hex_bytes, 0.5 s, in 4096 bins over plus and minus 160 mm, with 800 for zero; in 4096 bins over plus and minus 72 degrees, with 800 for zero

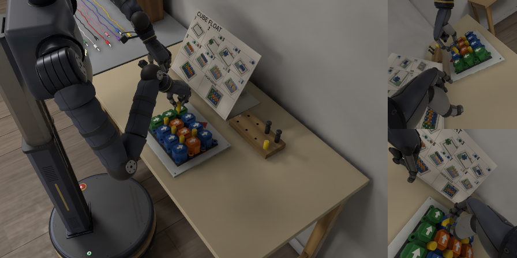R -61 960 1018, 0 100 1, 83 0 56, 11, tips 15 34 124, 24 61 125, 6 60 125, -10 43 56, -22 42 51. L -145 960 1194, 0 100 0, -73 0 69, 41, tips 15 -8 125, 15 -85 125, 6 -43 74, -10 -40 66, -21 -39 60. Camera 1089, 0 74 68, 100 0 0

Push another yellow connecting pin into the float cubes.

8077ED9927F37F6800FFF8007DB80B80380580F80380D804800800800800800800800800800800800800918800800800800800800800800800800800800800800800
